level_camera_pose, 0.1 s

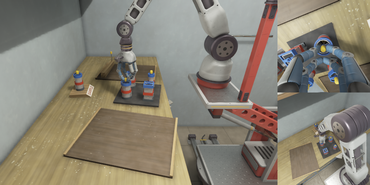R -57 407 919, 2 100 -2, -87 3 49, 10, tips 18 -14 147, 18 13 147, -18 4 144, -18 -8 144. Base. Camera 531, 0 48 88, 100 -1 0
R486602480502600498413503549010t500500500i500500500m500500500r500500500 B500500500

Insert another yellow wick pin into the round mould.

R486601480502600498413503549011t500499500i500501500m500501500r500499500
